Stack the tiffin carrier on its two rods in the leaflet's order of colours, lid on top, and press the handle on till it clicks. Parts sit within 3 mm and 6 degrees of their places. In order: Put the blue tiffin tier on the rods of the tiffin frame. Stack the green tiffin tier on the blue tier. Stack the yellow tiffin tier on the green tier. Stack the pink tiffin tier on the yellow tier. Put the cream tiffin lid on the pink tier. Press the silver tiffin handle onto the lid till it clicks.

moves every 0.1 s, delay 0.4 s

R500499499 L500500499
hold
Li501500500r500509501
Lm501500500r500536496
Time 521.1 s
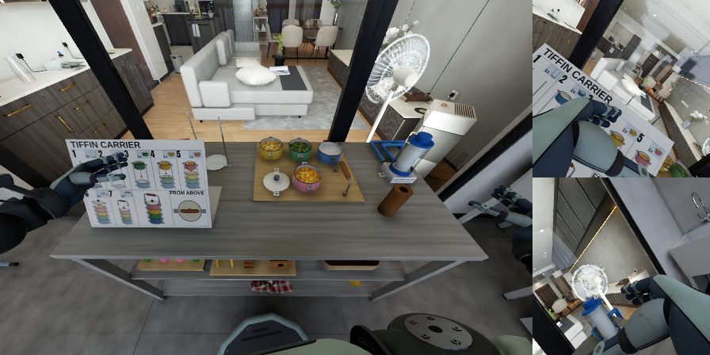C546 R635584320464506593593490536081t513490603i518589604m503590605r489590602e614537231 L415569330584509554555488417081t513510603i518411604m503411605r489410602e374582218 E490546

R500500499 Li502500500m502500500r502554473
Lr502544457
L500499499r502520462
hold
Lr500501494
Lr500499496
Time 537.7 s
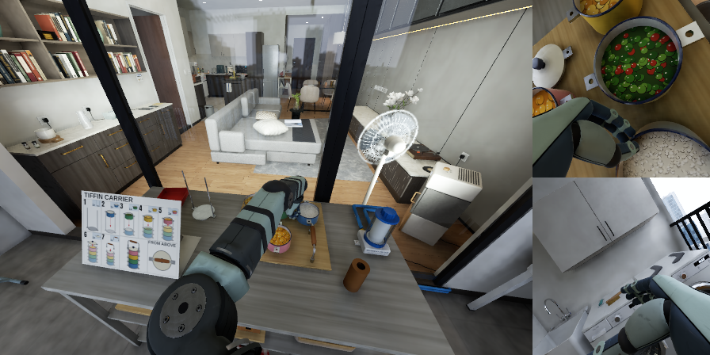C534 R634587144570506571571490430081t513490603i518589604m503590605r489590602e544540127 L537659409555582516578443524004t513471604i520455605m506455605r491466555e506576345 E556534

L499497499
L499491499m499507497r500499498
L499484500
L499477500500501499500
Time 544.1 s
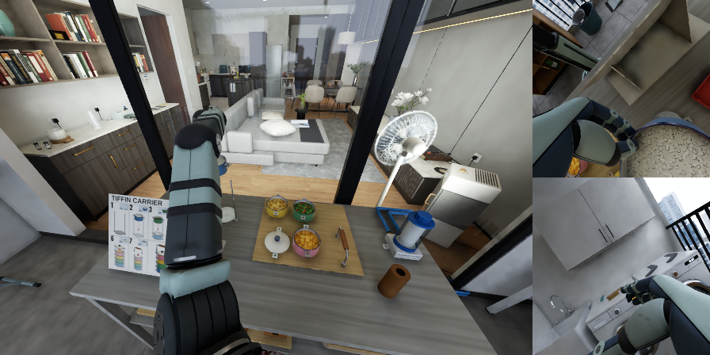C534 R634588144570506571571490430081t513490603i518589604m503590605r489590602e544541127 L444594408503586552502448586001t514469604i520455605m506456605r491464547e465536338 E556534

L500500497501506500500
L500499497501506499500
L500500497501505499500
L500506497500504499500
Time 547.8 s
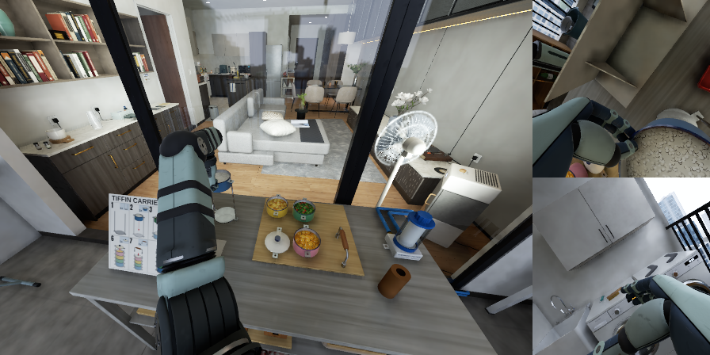C534 R634587144570506571571490430081t513490603i518589604m503590605r489590602e545541127 L444615406516585549511449585001t512469604i520455605m505456605r491464547e456540339 E556534

L500536498t500489496i500502499
L500535498
L500535499
L500536499
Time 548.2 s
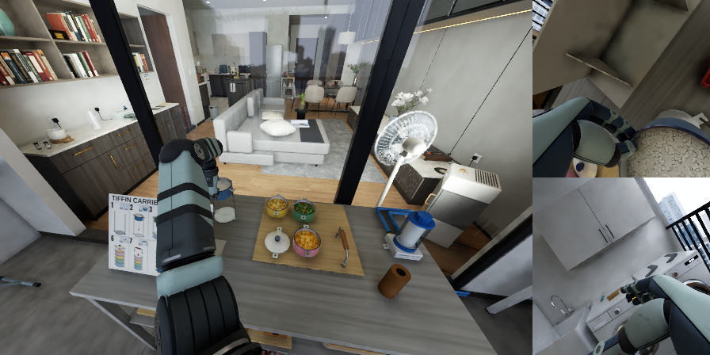C534 R634587144570506571571490430081t513490603i518589604m503590605r489590602e545541127 L445625406516585549511449585001t512469604i520455605m505456605r491464547e454545341 E556534

L500535499500500500500
L500534499
L500530499
L500524498
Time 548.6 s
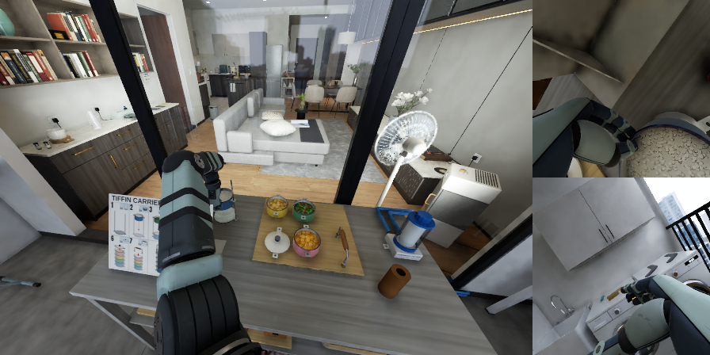C535 R634587144570506571571490430081t513490603i518589604m503590605r489590602e545541127 L445643405516585549511449585001t513469604i520455605m505456605r491464547e451554344 E556534

L500516499
L500510499
L500504499
hold
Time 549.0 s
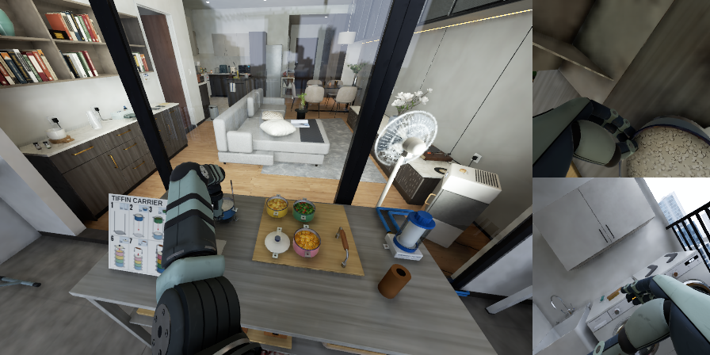C535 R634587144570506571571490430081t513490603i518589604m503590605r489590602e545541126 L445657405516586549511449586001t513469604i520455605m505456605r491464547e451563346 E556534

hold
hold
Lt500495499i500501500m500503499
Lt500499500i500499500m500499500
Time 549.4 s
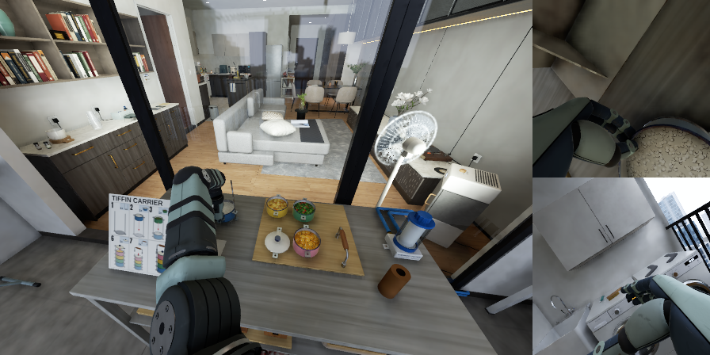C534 R634587144570506571571490430081t513490603i518589604m503590605r489590602e545541127 L445661405516586549511449585001t513469604i520456605m505456604r491464547e451567348 E556534

Lt500501500
hold
Lt500500499i500499500m500498500
L500500500t500501499i500498500m500498500
Lt500504500i500494500m500494500
Lt500506500i500493500m500492500r500501504
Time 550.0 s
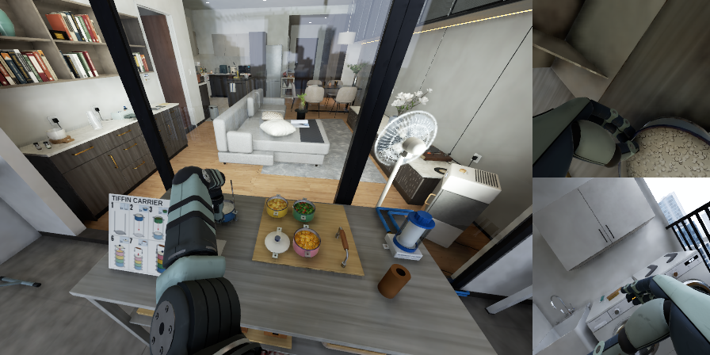C534 R634587144570506571571490430081t513490603i518589604m503590605r489590602e545541127 L445661405516585549510449585004t513472604i520455605m505456604r491464547e451567347 E556534

Lt500504501i500494501m500493501r500502505
Lt500501501r500502506
Lr500501504
Lr500500503
Lt500499500
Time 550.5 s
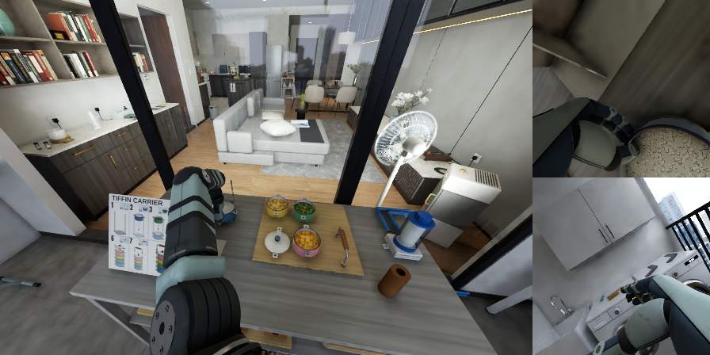C534 R634587144570506571571490430081t513490603i518589604m503590605r489590602e545541127 L445662405516585549510449585012t513475604i520450604m505450604r491465548e451567347 E556534

hold
hold
L500491499t500502500i500497500m500497500
L499481499t500503500i500496500m500496500
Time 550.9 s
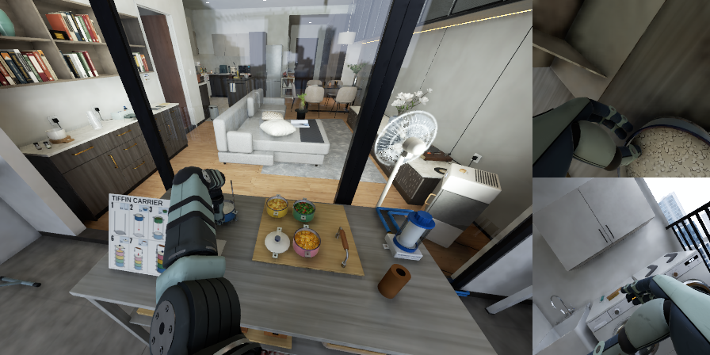C534 R634587144570506571571490430081t513490603i518589604m503590605r489590602e545541127 L445662405516585549510449585017t513476605i520446605m505446605r491466555e451567347 E556534

L500467499t500503500
L500456499
L500448499e503466491
L499445498e506465490
L500443498
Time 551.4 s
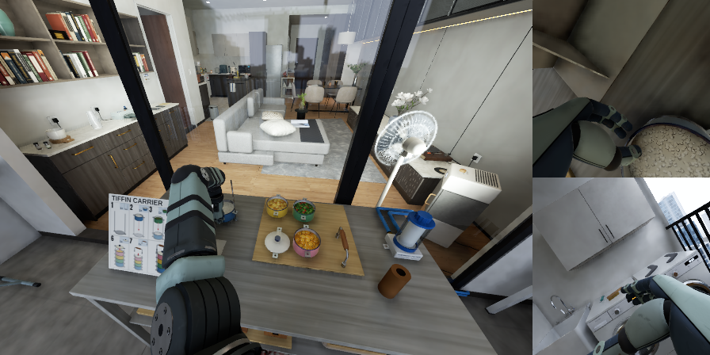C535 R634587144570506571571490430081t513490603i518589604m503590605r489590602e545541127 L445658405517585549510449585020t513477605i520444605m505444605r491466555e451565347 E556534

L500443499
L500443499
L501444499
L501444499
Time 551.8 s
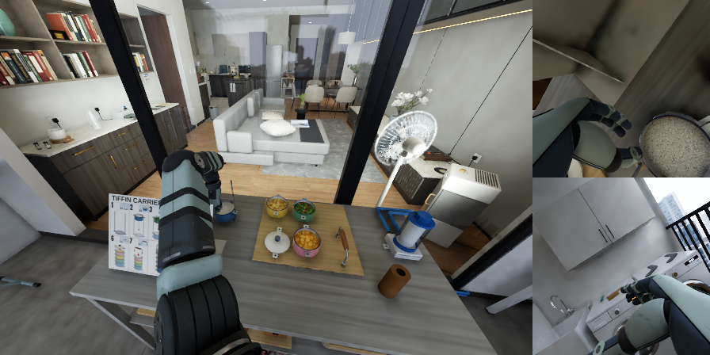C534 R634587144570506571571490430081t513490603i518589604m503590605r489590602e545541127 L445638405517585549511449585024t513479605i520442606m505442605r491466555e451552343 E556534

L502445500
L511452502500505500500
L522464504501511500500
L530489507501515501500
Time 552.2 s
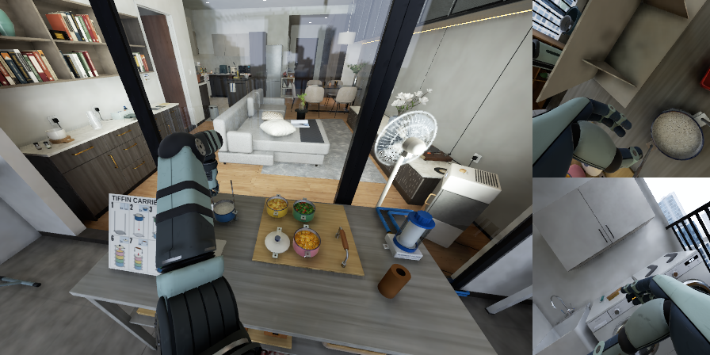C534 R634587144570506571571490430081t513490603i518589604m503590605r489590602e545540127 L445614405516585549511449585024t513479605i520442606m505442605r491466555e456540339 E556534

L535513509501518501500
L537529509502519501500
L538533510502519500500
L538534509502519500500
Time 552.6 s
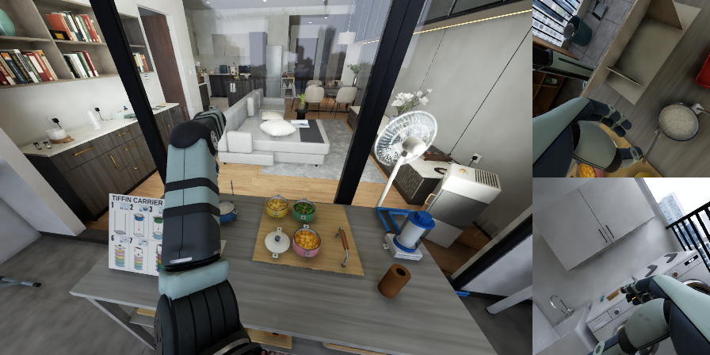C534 R634587144570506571571490430081t513490603i518589604m503590605r489590602e545541127 L450594406520585549517448584024t513479605i520442606m505442605r491466555e465534337 E556534

L537534509502519500500
L538534509502519500500
L538534509502519500500
L538533509503519500500
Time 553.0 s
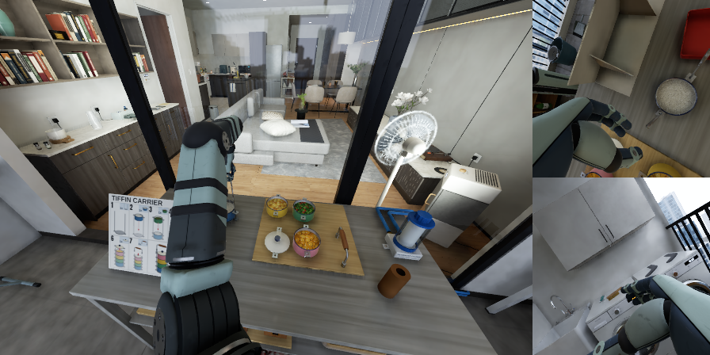C534 R634587144570506571571490430081t513490603i518589604m503590605r489590602e544540127 L466603410531585544539447575024t513479605i520442606m505442605r491466555e470536339 E556534

L537533509503519500500
L538533509502519499500
L537534509502519499500
L532534508502516499500
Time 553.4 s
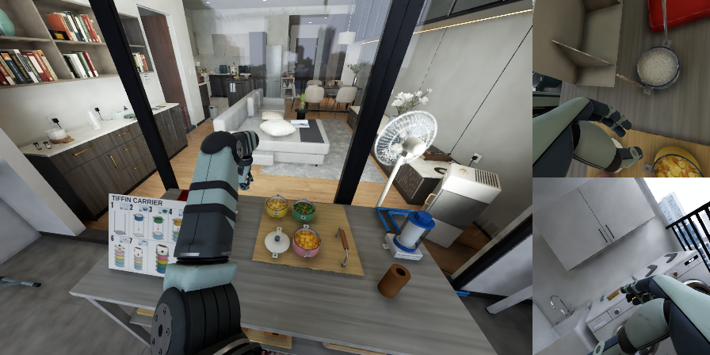C534 R634587144570506571571490430081t513490603i518589604m503590605r489590602e544540127 L482618414542584535558445560024t513479605i520442606m505442605r491466555e476543343 E556534

L525533506502513499500
L515527503501508499500
L506519501
L500510500
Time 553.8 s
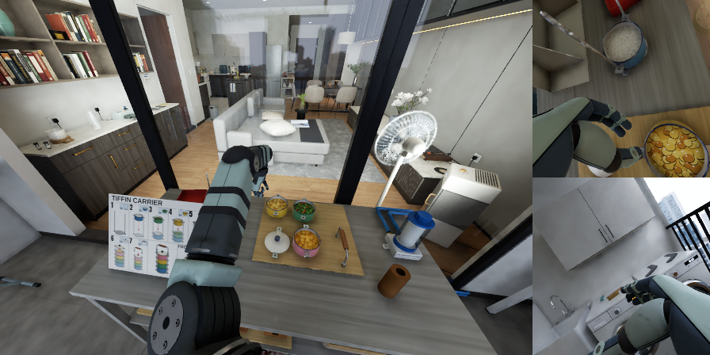C534 R634587144570506571571490430081t513490603i518589604m503590605r489590602e544540127 L497630418550583527571444543024t513479605i520442606m505442605r491466555e485554347 E556534

hold
hold
hold
B503497500
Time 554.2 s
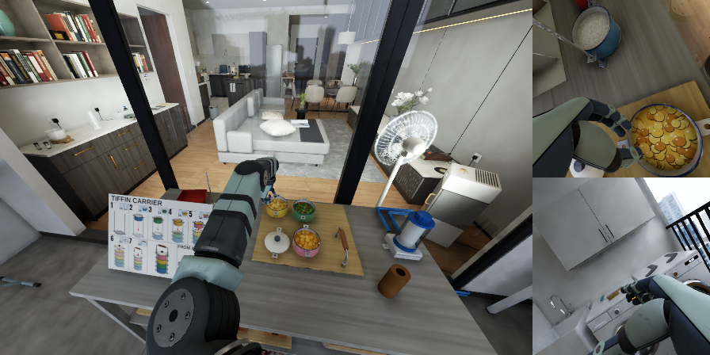C535 R634587144570506571571490430081t513490603i518589604m503590605r489590602e544540127 L506643420554582520576443530024t513479605i520442606m505442605r491466555e489564349 E556534

B512489500
B524478500
B533468500
B538463500
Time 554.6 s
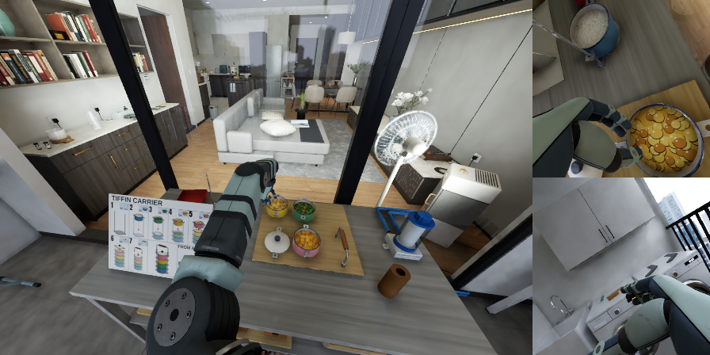C534 R634587144570506571571490430081t513490603i518589604m503590605r489590602e544540127 L506645420554582520576442530024t513479605i520442606m505442605r491466555e489565349 E556534

B537465499
B530472499
B518483500
hold
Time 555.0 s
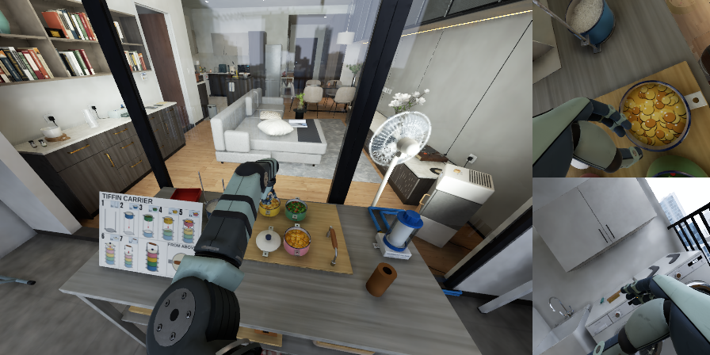C535 R635587143570506571571490430081t513490603i518589604m503590605r489590602e543541127 L507645420554581520576442530024t513479605i520442606m505442605r491466555e488565349 E556534

hold
hold
hold
hold
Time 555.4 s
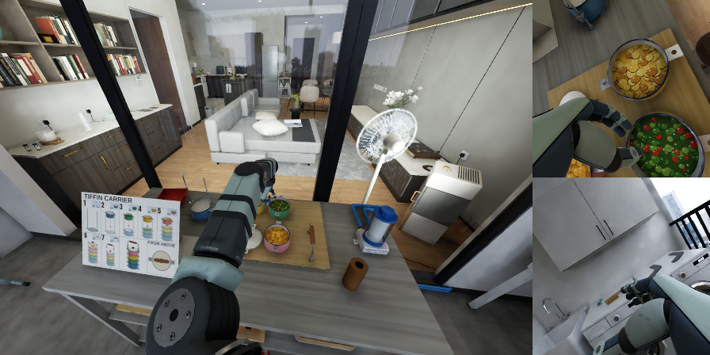C534 R633588144570507571571491431081t513490603i518589604m503590605r489590602e540540127 L504644420553582520576443530024t513479605i520442606m505442605r491466555e485564350 E556534

hold
hold
L497499499
hold
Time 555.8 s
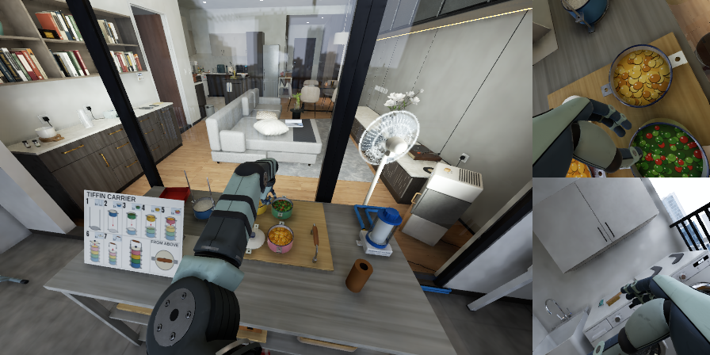C535 R634587144570506571571490430081t513490603i518589604m503590605r489590602e545540127 L507645420554582520576442530024t513479605i520442606m505442605r491466555e490565349 E556534

hold
L499505499
L499511498
L498519498
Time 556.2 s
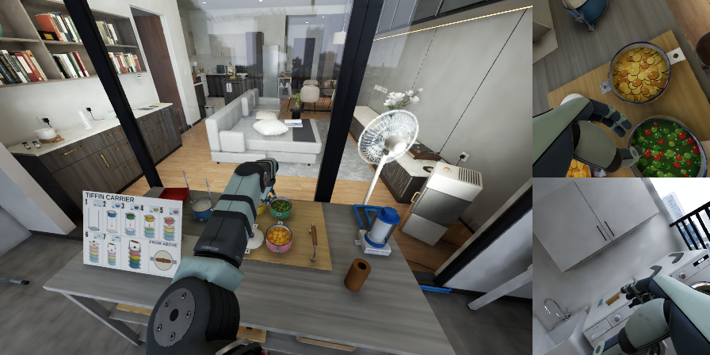C534 R634588144570506571571490430081t513490603i518589604m503590605r489590602e544540127 L506645420554582520576442530024t513479605i520442606m505442605r491466555e489565349 E556534

L498523499
L497523499
L499520499
L499516499
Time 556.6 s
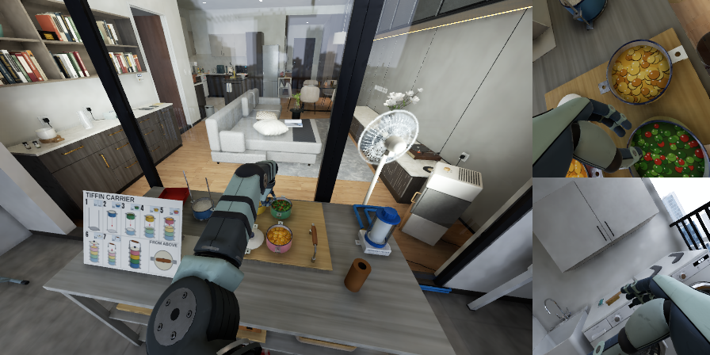C534 R634587144570506571571490430081t513490603i518589604m503590605r489590602e544540127 L506648420554582520576442530024t513479605i520442606m505442605r491466555e489566350 E556534

L499512499
L499507499
hold
hold
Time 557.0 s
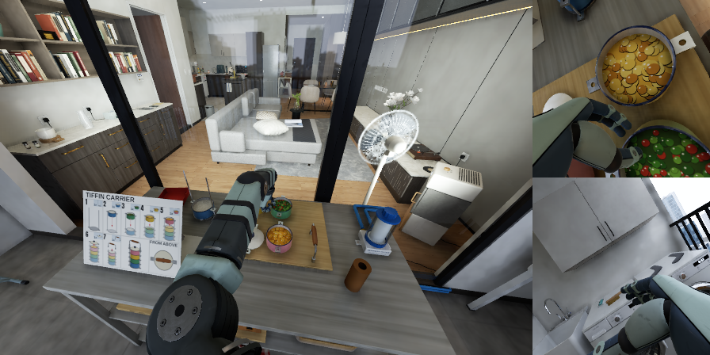C534 R634587144570506571571490430081t513490603i518589604m503590605r489590602e544540127 L505657419554582520576442530024t513479605i520442606m505442605r491466555e489573350 E556534

hold
Lt500495500i500504500m500504500
Lt500493500i500506500m500505500
Li500506500m500505500
Lt500494500i500506500m500505500
Lt500495500i500506500m500505500
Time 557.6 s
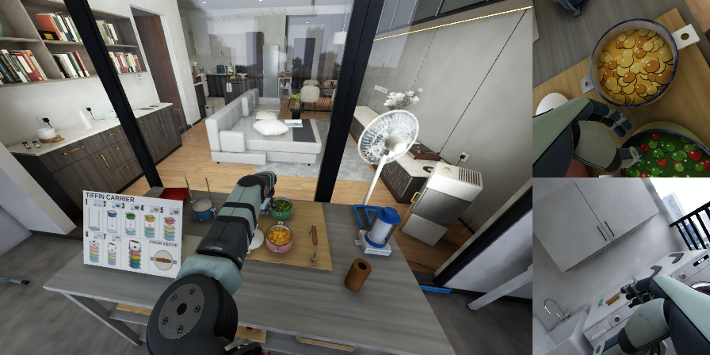C534 R634587144570506571571490430081t513490603i518589604m503590605r489590602e544540127 L505660419554582520576442530024t513479605i520443606m505443605r491466555e489576351 E556534

Lt500499500i500506500m500505500
Li500507500m500505500
Li500503500m500506500
Li499501499m500506500
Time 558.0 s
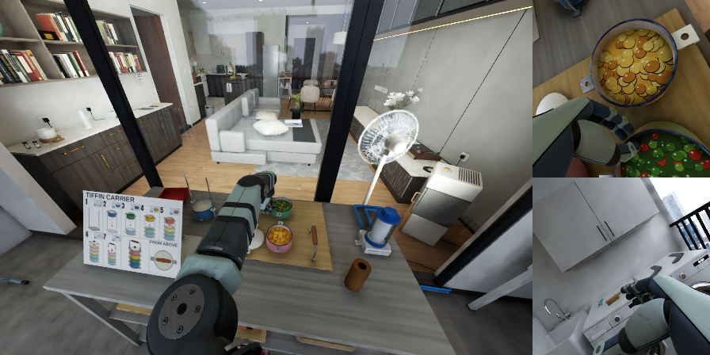C534 R634587144570506571571490430081t513490603i518589604m503590605r489590602e544540127 L505660419554582520576442530010t513472605i520450606m505449605r491466555e489576351 E556534

Lt500491498i499504498m500501499
Lt501485495i499504498m499502497r500500498
Lt502482494i499504498m499503497
Lr500500497
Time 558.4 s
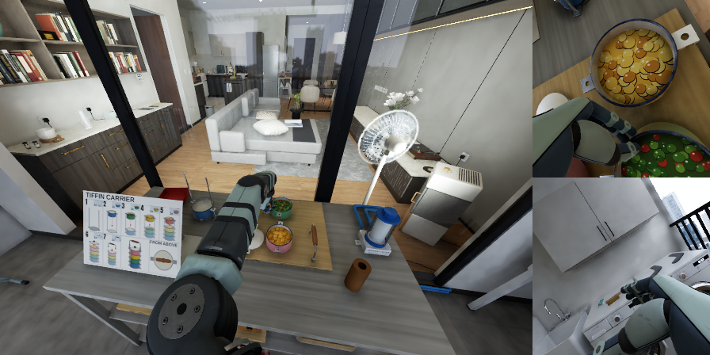C534 R634587144570506571571490430081t513490603i518589604m503590605r489590602e544540127 L505660419554582520576442530006t513474605i520455606m506455606r491466555e489576351 E556534

Lt502487496i499504498m500505498
Li499504498m500505497r500500498
hold
L499496499r500500498
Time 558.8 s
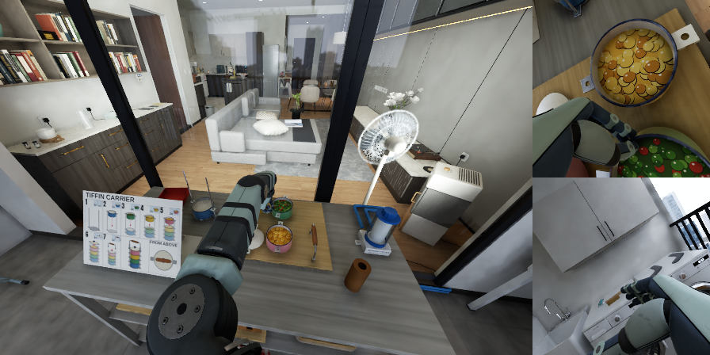C534 R634587144570506571571490430081t513490603i518589604m503590605r489590602e544540127 L505660419554582520576443530002t512470604i520457606m505454605r491466553e489576351 E556534

L499490499
L500482500m499504498r500499498
L500475499
L499474498
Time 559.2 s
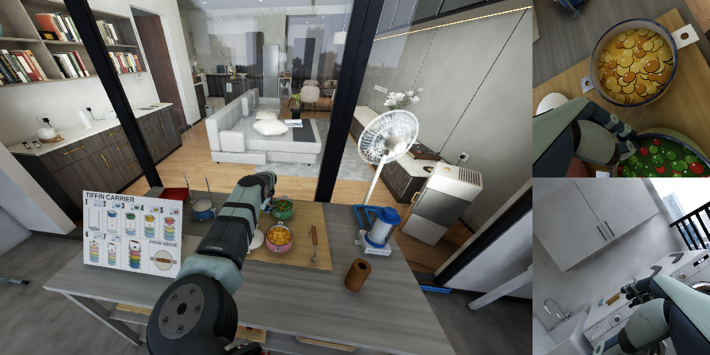C534 R634587144570506571571490430081t513490603i518589604m503590605r489590602e544540127 L505660419554582520576443530001t512470604i520458605m505455604r491466551e489576350 E556534

L499479499i500502499r500499498
L499487499
hold
hold
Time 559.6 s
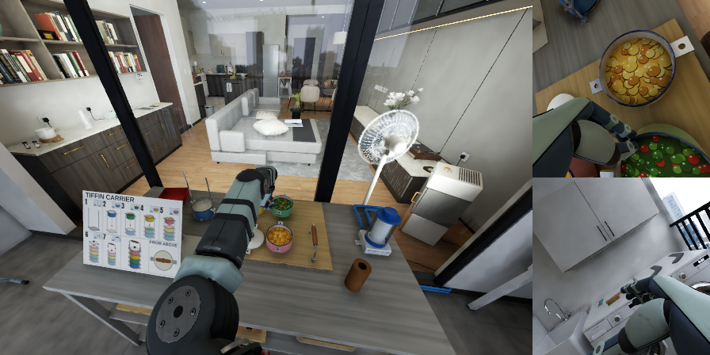C535 R634587144570506571571490430081t513490603i518589604m503590605r489590602e544540126 L505653419554582520576443530001t512471605i519459605m505455604r491465549e489571350 E556534

hold
hold
hold
hold
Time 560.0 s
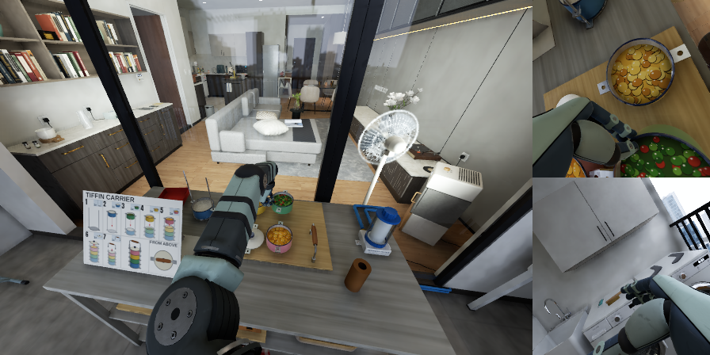C535 R634587144570506571571490430081t513490603i518589604m503590605r489590602e544540127 L505649419554582520576443530001t512471605i520459605m505455604r491464547e489566350 E556534

L500498499
hold
L500498499
hold
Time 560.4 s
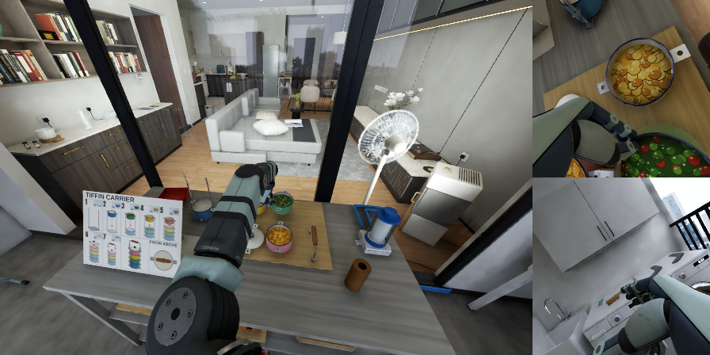C535 R634587144570506571571490430081t513490603i518589604m503590605r489590602e544540127 L505649419554582520576443530001t512471605i520459605m505455604r491464547e489567350 E556534

hold
L499492499
L497484498501499499500
L493476497501496499500
L487472496500492499500
L480472494499487499500
